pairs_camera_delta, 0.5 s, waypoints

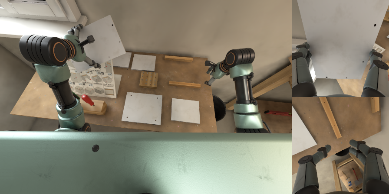R 364 -114 704, 0 17 99, 43 -89 15, 46, tips 0 -32 145, 12 31 146, -12 31 146. L -241 -209 514, 3 -40 92, 36 86 37, 126, tips 0 82 142, 12 -80 143, -12 -80 143. Base. Camera 745, 0 -43 -90

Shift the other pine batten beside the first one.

R: position x=+1 y=-1 z=+2 rotation rx=-0.2 ry=+0.0 rz=+0.0 grip=-1 thumb thumb_x=+0 thumb_y=+0 thumb_z=+0 index index_x=+0 index_y=+0 index_z=+0 middle middle_x=+0 middle_y=+0 middle_z=+0 | L: position x=+1 y=-2 z=+1 rotation rx=-0.1 ry=+0.1 rz=+0.0 thumb thumb_x=+0 thumb_y=-44 thumb_z=+9 index index_x=+0 index_y=+36 index_z=+9 middle middle_x=+0 middle_y=+36 middle_z=+9 | base forward=+43 left=-28 turn_left=+14.1
